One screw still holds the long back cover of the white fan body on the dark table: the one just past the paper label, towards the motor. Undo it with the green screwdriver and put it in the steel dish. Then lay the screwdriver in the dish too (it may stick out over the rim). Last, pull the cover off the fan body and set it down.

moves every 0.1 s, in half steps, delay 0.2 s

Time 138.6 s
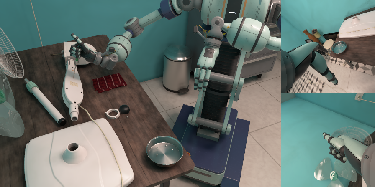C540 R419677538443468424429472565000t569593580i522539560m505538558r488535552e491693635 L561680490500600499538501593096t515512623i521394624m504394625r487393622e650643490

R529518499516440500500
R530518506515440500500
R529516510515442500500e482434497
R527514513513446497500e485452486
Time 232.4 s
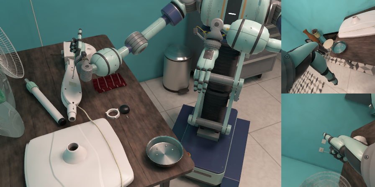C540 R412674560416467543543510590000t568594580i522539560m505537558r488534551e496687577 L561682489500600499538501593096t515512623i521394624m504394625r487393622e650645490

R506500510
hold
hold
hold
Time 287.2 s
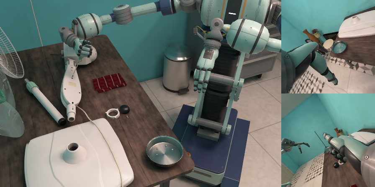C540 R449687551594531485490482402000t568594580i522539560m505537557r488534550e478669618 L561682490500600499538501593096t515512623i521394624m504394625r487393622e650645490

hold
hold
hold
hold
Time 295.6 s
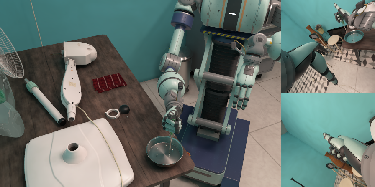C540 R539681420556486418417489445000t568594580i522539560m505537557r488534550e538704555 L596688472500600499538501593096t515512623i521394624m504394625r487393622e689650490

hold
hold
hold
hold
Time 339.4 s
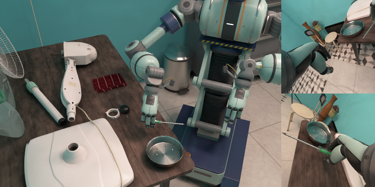C540 R511728473491600500486498401004t515538624i524556625m506555624r490541563e495700577 L593714470500600500538500593031t515477624i524430625m507430625r490460566e686668490

R528490439499474498500
R532494432499472498500
R535498431499470498500i501499500
R535502431497470497500
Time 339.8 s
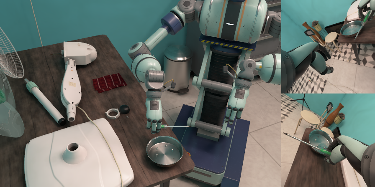C540 R516726461493600498503498400004t515538624i523557625m506555624r490541564e500697568 L593714470500600500538500593031t515477624i524430625m507430625r490460566e686668490

R531504438497474495500
R529506446499476496500
R524508457499480498500
R521508466498484499500
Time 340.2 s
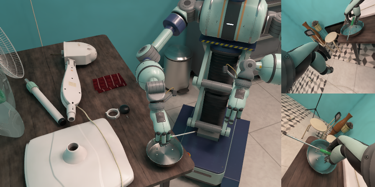C540 R523727446497600497524498403004t515537624i524557625m506555624r490541564e510692555 L593714469500600500538500593031t515477624i524430625m507430625r490460566e686668490

R513504481498488499500
R510500492498492499500
R506498502
hold
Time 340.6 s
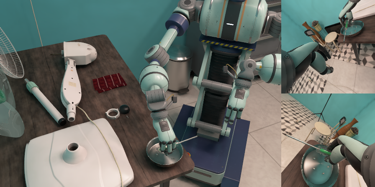C540 R527729438498600496535497406004t515537624i524557625m506555624r490541564e520687546 L593714469500600500538500593031t515477624i524430625m507430625r490460566e686668490

hold
R502502509501500498500
R502508509502500494500
R502512509502500492500
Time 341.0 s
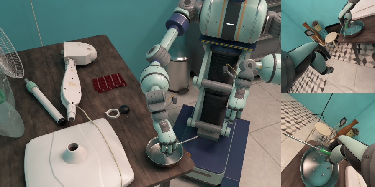C540 R527729438498600496536497407004t515537624i524557625m506555624r490541564e522686545 L593714470500600500538500593031t515477624i524430625m507430625r490460566e686668490

R501512511502500494500
R501512513501500496500
R503512513501500496500
R505508514
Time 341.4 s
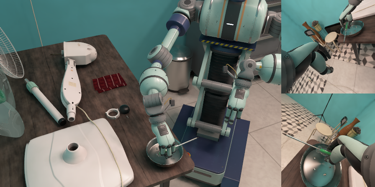C540 R526733437502600498536497407004t515537624i524557625m506555624r490541564e524686543 L593714469500600500538500593031t515477624i524430625m507430625r490460566e686668490

R505504514
R503502513
R503500513
R505498514
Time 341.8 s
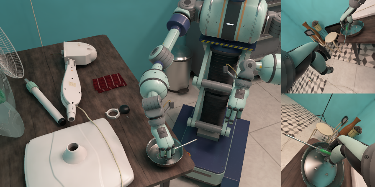C540 R526736437504600498536497407004t515537624i524557625m506555624r490541564e525686543 L593714469500600500538500593031t515477624i524430625m507430625r490460566e686668490

hold
hold
R504494516
hold
hold
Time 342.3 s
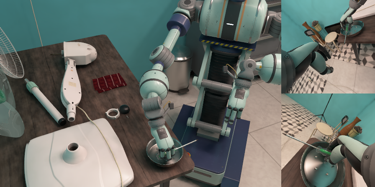C540 R526736437504600498536497407004t515537624i524557625m506555624r490541564e526686542 L593714469500600500538500593031t515477624i524430625m507430625r490460566e686668490

R505496514
hold
hold
hold
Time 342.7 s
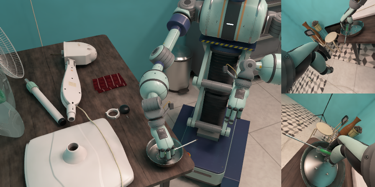C540 R526737437504600498536497407004t515537624i524557625m506555624r490541564e526686542 L593714470500600500538500593031t515477624i524430625m507430625r490460566e686668490

R506496516
hold
Rt500499500i500501500
Rm500501500
Rt500498500i500502500m500502500
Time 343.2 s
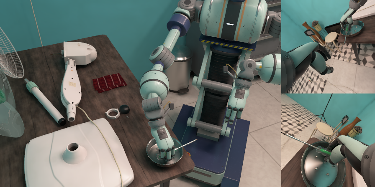C540 R527737437504600498536497407004t515537624i524557625m506555624r490541564e526686542 L593714470500600500538500593031t515477624i524430625m507430625r490460566e686668490

Rm500502500
Rt500497500i500503500m500504500
Rt500493500i500507500m500507500r500500501
Rt500490500i500509500m500510500
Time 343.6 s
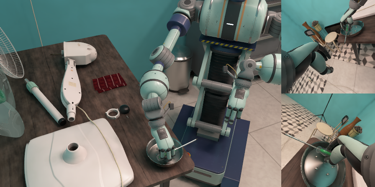C540 R527737437504600498536497407008t515535624i524559625m506557625r490541564e526686542 L593714470500600500538500593031t515477624i524430625m507430625r490460566e686668490

Rm500508501r500500501
Rr500500501
hold
hold
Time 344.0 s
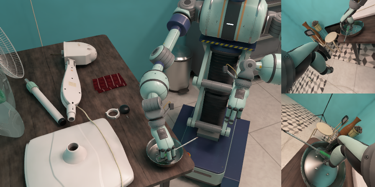C540 R527737437504600498536497407027t515526624i524567625m506567625r490541565e526686542 L593714470500600500538500593031t515477624i524430625m507430625r490460566e686668490

R505494514i499500500
hold
hold
hold
hold
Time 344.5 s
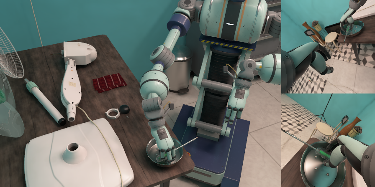C540 R527737437504600498536497407028t515525624i524568625m506568625r490541566e526686542 L593714470500600500538500593031t515477624i524430625m507430625r490460566e686668490

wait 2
R504494518t500496500i500504500m500504500
Ri500505500m500505500
R501494519
hold
R502494515
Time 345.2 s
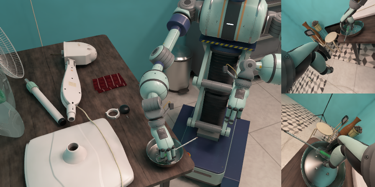C540 R526737437504600498536497407035t514522624i523572625m506571625r490541566e526686542 L593714470500600500538500593031t515477624i524430625m507430625r490460566e686668490

R503490513
R505482514
R505474514
R503462513
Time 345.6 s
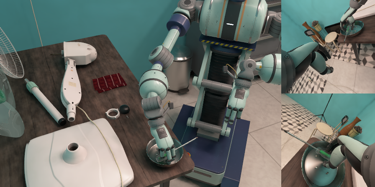C540 R526736438504600498536497407037t514521624i523573625m506573625r490541566e525687543 L593714469500600500538500593031t515477624i524430625m507430625r490460566e686668490

R503452511
R503442513
R500440516
R498458516
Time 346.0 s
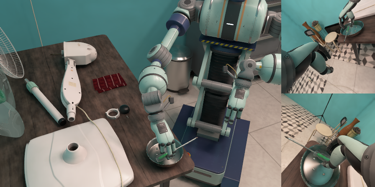C540 R526728438504600498536497407037t514521624i523573625m506573625r490541566e523685543 L593714470500600500538500593031t515477624i524430625m507430625r490460566e686668490

hold
hold
R504498507
R504494509498502499500t501498500i500501500m500501500
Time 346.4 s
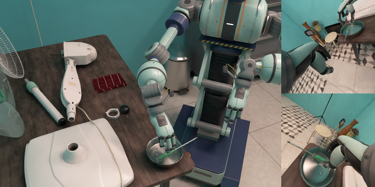C540 R526722439504600498536497407037t514521624i523573625m506573625r490541566e520683544 L593714470500600500538500593031t515477624i524430625m507430625r490460566e686668490

R495484519498508501500t501494500i500505500m500505500e493492502
R486476531497516503500t500491500i500508500m500508500
R477466541495520505500t500489500i500511500m500511500
R470462550493524504500t500489500i500511500m500511500
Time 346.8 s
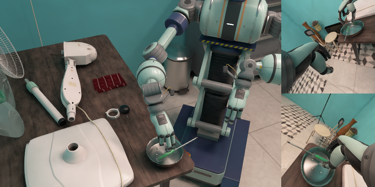C540 R525720441503600497532496405043t515518624i523576625m506576626r490541566e518684546 L593714469500600500538500593031t515477624i524430625m507430625r490460566e686668490

R460460560493530504500t500490500i500510500m500510500
R450460572493532504500
R440462586492534506500
R430462595492538508500
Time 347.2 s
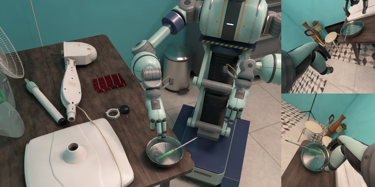C540 R517712452498600491513492401069t515505624i523589625m506589626r490541566e505688558 L593714469500600500538500593031t515477624i524430625m507430625r490460566e686668490

R416466608492540508500
R406470616490542506500
R394476627490544508500
R388482634492544508500
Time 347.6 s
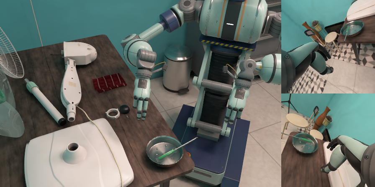C540 R500705473489598486485484402073t515503624i523591625m506591626r490541566e491690577 L593714469500600500538500593031t515477624i524430625m507430625r490460566e686668490

R383488639492546508500
R378494644490548508500e472466631
R376500643490546508500e481450634
R378502642490546508500e493436620
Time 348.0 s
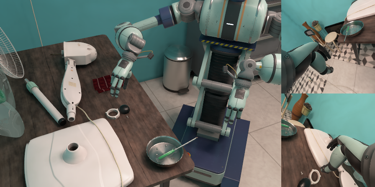C540 R475701501478596483455475415073t515503624i523591625m506591626r490541566e480687606 L593714469500600500538500593031t515477624i524430625m507430625r490460566e686668490

R383506637492546508500
R386510634491544510500
R395512625489542510500
R403514617490542508500
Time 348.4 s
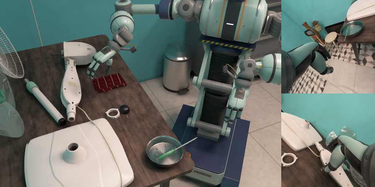C540 R449703530468593485431466436073t515503624i523591625m506591626r490541566e478670637 L593714470500600500538500593031t515477624i524430625m507430625r490460566e686668490

R414516606492538508500
R426516592492534508500
R440518579492532506500
R449516567494528507500
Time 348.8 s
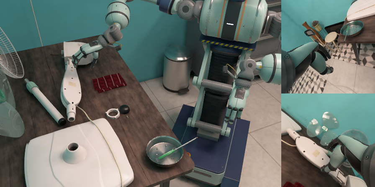C540 R429706554459590489418458461073t515503624i523591625m506591626r490541566e483649650 L593714470500600500538500593031t515477624i524430625m507430625r490460566e686668490

R461514554495522505500
R472510542495518503500
R486506523
R496500509499504502500
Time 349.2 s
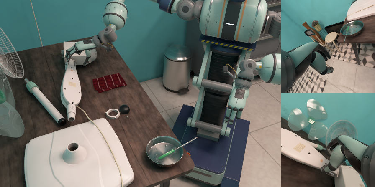C540 R418710567454589493414454479073t515503624i523591625m506591626r490541566e485646652 L593714470500600500538500593031t515477624i524430625m507430625r490460566e686668490

hold
hold
hold
Rt500498500i500502500m500501500r500499501
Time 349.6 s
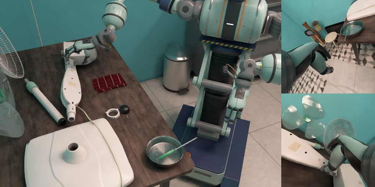C540 R417711569453588494414453483073t515503624i523591625m506591626r490541566e485646652 L593714470500600500538500593031t515477624i524430625m507430625r490460566e686668490

Rt500493500i499507500m500505500r500498514
Rt500488500i498511500m499510500r499508538
Rt500487499i498510499m498513500r497545554
Ri498508499m498511500r498562541
hold
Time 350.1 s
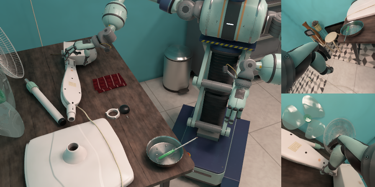C540 R417711569453588494414453482091t515494624i522600626m506598626r489541593e485646652 L593714470500600500538500593031t515477624i524430625m507430625r490460566e686668490

Rr500528500
Ri500501500r500513498
R501502502t500501500i500494501m500498499r500502499
R494516500t500504501i500490501m500495499r500495499
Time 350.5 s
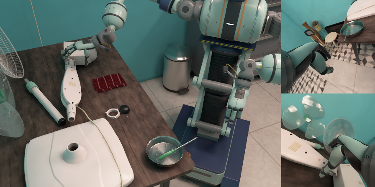C540 R417711569453588494414453482096t515488623i521606624m504606626r488601623e485646652 L593714470500600500538500593031t515477624i524430625m507430625r490460566e686668490

R485532500t500508501i500488501m500492500r500490500
R482540499t500510501i500490500m500490500r500489500
R480540499t500511500i500495500m500489500r500490500
R484534500t500510500i500495500m500489500r500496500
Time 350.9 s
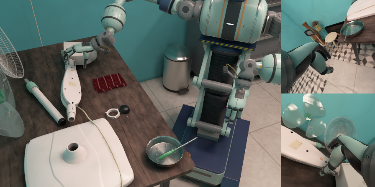C540 R414715568453588494414453482088t515494624i521594625m504600625r488597622e484649651 L593714470500600500538500593031t515477624i524430625m507430625r490460566e686668490

R487526501t500505500m500495500r500497500
R491518504i500499500m500499500
R493514504t500509500i500495500m500498500
R495508503t500501500i500499500m500498500
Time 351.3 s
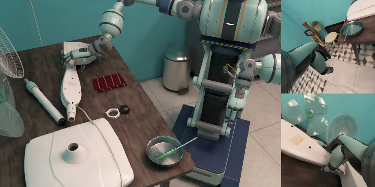C540 R411722567453588494413453482070t515504624i521588625m504589625r488590622e482654648 L593714470500600500538500593031t515477624i524430625m507430625r490460566e686668490

R498504501t500505500i500496500
Rt500497500i500502500
hold
hold
